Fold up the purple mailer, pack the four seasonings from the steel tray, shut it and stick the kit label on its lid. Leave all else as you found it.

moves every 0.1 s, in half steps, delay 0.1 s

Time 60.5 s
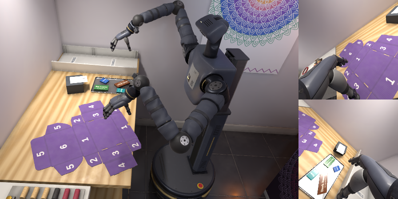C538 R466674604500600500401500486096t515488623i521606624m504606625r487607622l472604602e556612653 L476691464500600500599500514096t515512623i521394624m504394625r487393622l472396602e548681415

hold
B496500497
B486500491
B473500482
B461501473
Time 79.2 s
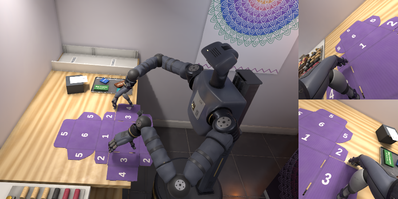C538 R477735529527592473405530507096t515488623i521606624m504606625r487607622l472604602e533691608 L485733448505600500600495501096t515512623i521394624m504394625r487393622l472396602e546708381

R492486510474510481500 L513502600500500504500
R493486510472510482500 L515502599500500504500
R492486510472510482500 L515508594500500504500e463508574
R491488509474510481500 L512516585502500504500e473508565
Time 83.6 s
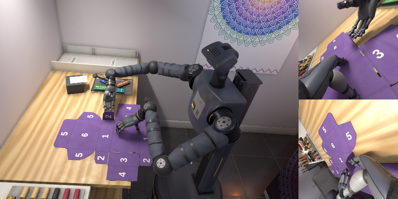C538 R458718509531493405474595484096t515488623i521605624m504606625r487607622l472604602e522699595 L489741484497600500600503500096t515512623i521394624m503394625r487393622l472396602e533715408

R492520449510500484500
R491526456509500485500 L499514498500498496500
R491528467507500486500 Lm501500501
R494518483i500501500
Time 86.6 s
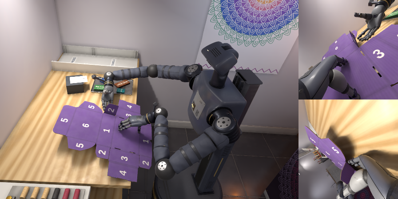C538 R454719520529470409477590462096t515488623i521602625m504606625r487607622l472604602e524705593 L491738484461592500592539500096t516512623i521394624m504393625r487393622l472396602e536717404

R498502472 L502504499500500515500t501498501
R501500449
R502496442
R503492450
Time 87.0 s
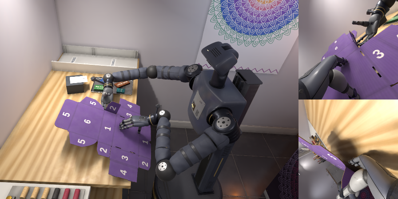C538 R454719513530469409477590462096t515488623i521602625m504606625r487607622l472604602e523705591 L492738484455590500590545500096t516512623i521394624m504393625r487393622l472396602e537718404

R511478471e499488507 Lt501498501
R516470493501500502500 L497506499499498498500
R508488503499500507500 L493510499498498486500m500501500
R499518503495500513500i500504499 L486516498498500472500
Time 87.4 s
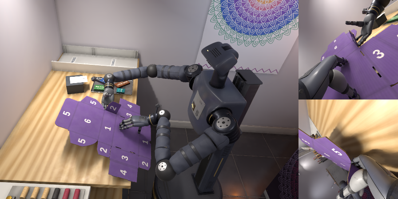C538 R456714507530470409476590463096t515488623i521603625m504606625r487607622l472604602e522704592 L492738484457591500591543501096t515512623i521394624m504392625r487393622l472396602e537718404

R496532502495500518500 L483520497499500465500
R502528499497498521500i500502499 L486522498500500462500t501498501m500501501e492490506
R510520498500494529500 L488524497500500462500e492490506
R516516497505492535500i500497501m500496500 L489526496499500465500m500501502e494494507
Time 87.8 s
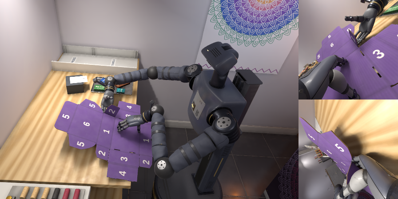C538 R456720508535473410463584461096t515488623i521610622m504610625r487608621l472604602e524707592 L490740484480598500598520501096t515513623i521394624m504393624r487393622l472396602e535716406

R523506498501494537500i500495502m500495501 L492524497499500474500t501497501
R529498500495498537500i500494503m500494501r500498501 L497522497
R534496502491500537500i500493503m500493502 L501522497501500493500
R534496502489500538500i499493503r500497501 Lt501495501
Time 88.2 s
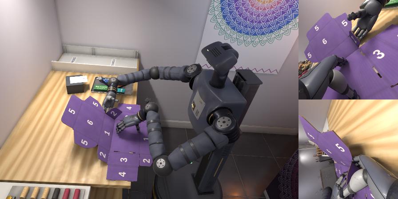C538 R462722508543484411442571460096t515488623i522609623m504609625r488608621l472604602e528709595 L489741484493600500600507501096t515514622i521394624m504394625r487393622l472396602e533714407

R536498501488500536500i499494502m499494501
R538498500490502535500m499494501r500498500 Lt501495502
R539500500491502537500 Lt501494502
R539502500492502535500i499496501
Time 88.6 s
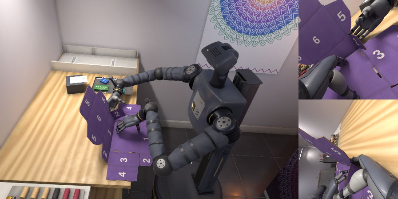C538 R469722509544490411424549457096t515488623i521605624m504607625r488607621l472604602e536713600 L489741484494600501600506501096t515514622i521394624m504394625r487393622l472396602e534715407

R533500500493500523500m500494501 Lt501493502
R526498499496500511500 Lm500500501
R517498499i500499500
Ri500501500 Lt502492502
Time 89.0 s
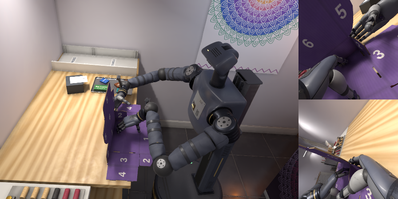C538 R475723509544494410417535457096t515488623i520602625m504606625r488609621l472604602e543716604 L490741484495600501600505501096t515514622i521394624m504394626r487393622l472396602e534715407

Ri501504499r500495502
L498520496t502491503
Rr500494502
Rr500493502 Lt502490503
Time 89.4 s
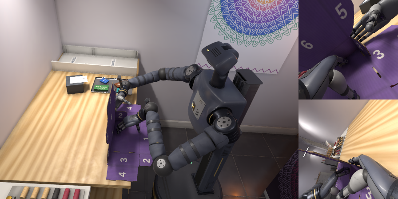C538 R475722509544494410417535457096t515488623i521604625m504606625r487609621l472604602e543716604 L489741484495600500600505501096t515513623i521394624m504394626r487393622l472396602e534715407

R501500497498496496500 Lt502490503
R486500498501496488500m500496500r500493502e480490494 Lm500499500
R468500497505496478500r500493502 Lt502490503
R459500501507496468500m500498500r500494502
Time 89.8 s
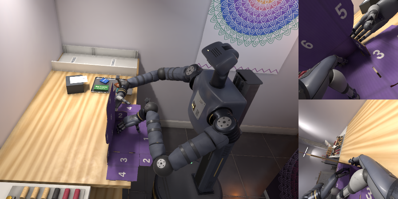C538 R472722509545492411421542456096t515488623i521604625m504604625r487606622l472604602e540714603 L490741484495600501600505500096t515512623i521394624m504393626r487393622l472396602e534715407

R457504507509496463500m500499500
R458504513509496463500
R459504521509496463500m500500501
R462500546510498469500r500498500 L498518496
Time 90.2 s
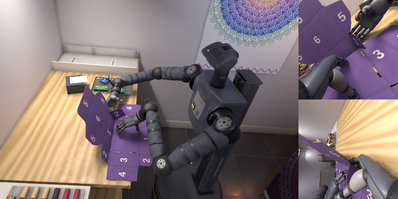C538 R465722511545486412434562457096t515488623i521604625m504604625r487604623l472604602e533712599 L490741484495600501600505500096t515512623i521394624m504393626r487393622l472396602e534715407

R473494570507500477500m500501500r500500499 L498512496m500500499
R510492579504506489500r500504499 L499490498498500501500
R548492577502512499500m500502499r500504499e569468574 L499466498498502501500
R569490574502514504500 L502466504499516503500t501496501
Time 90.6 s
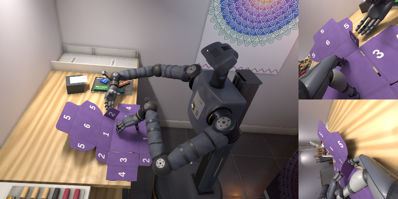C538 R463721525540484410442572462096t515488623i521604625m504605626r487605622l472604602e533707602 L489739484497600500600503500096t516506625i521394624m504393625r487393622l472396602e533714407

R574488574502514504500r500501500 L505484506499530503500t499506498
R570490571502514504500r500501500 L504498505501534502500t498508498m500500501
R564492568499514503500 L502500505500534500500t498507498
R545496545499508503500 L502502505500524500500
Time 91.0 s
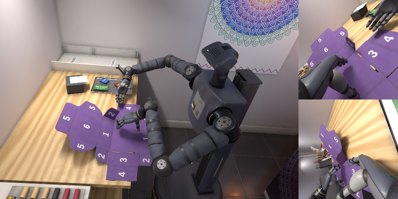C538 R478719541530486406436571470096t515488623i521604625m504606625r487607622l472604602e553696618 L490736485495600501598505479096t515510624i521394624m504393625r487393622l472396602e533712404

R523500522 L502500504500512500500
R510500513500502500500 L500502500500506500500
R509500511500502500500 L497502499502504499500
R511500510498502501500 L500500500502506499500
